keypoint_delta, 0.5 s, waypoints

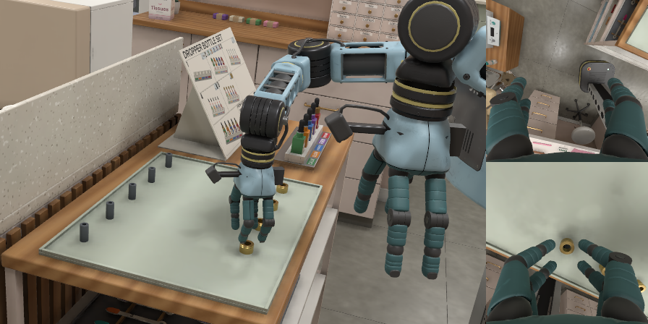R 68 545 1018, 0 100 0, -28 0 96, 32, tips 19 -24 131, 19 24 131, -19 24 131, -19 -24 131. L 192 297 581, 0 100 0, -6 0 100, 112, tips 19 66 131, 19 -66 131, -19 -66 131, -19 66 131. Base. Camera 1459, 4 38 93, 99 -10 0

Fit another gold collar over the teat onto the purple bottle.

R500531500502499495499499504i500501501m500500499r500500500 L500500500 B500500500
